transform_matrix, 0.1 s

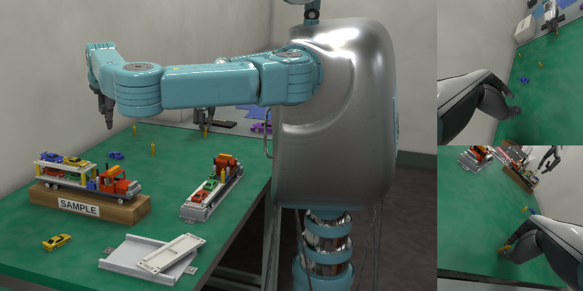R 491 -298 33, 0 0 -100, 34 94 0, 1, tips 15 34 124, 16 55 125, 6 44 73. L 585 147 179, 0 0 -100, -64 76 0, 12, tips 15 -28 125, 16 -66 125, 6 -44 75. Base. Camera -141 1202 589, 34 -87 -36, -93 -36 1
right matrix: -0.940 0.341 0.000 0.491 0.341 0.940 0.004 -0.298 0.002 0.004 -1.000 0.033; gripper: 0.001; thumb: 0.015 0.034 0.124; index: 0.016 0.055 0.125; middle: 0.006 0.044 0.073
left matrix: -0.765 -0.644 0.003 0.585 -0.644 0.765 0.004 0.147 -0.005 0.001 -1.000 0.179; gripper: 0.012; thumb: 0.015 -0.028 0.125; index: 0.016 -0.066 0.125; middle: 0.006 -0.044 0.075
base: 0.000 0.000 0.000

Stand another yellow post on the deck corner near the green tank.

right matrix: -0.942 0.337 0.000 0.491 0.337 0.942 0.004 -0.297 0.002 0.004 -1.000 0.039; gripper: 0.000; thumb: 0.016 0.044 0.121; index: 0.018 0.046 0.121; middle: 0.006 0.044 0.070
left matrix: -0.765 -0.645 0.003 0.585 -0.644 0.765 0.004 0.147 -0.005 0.001 -1.000 0.179
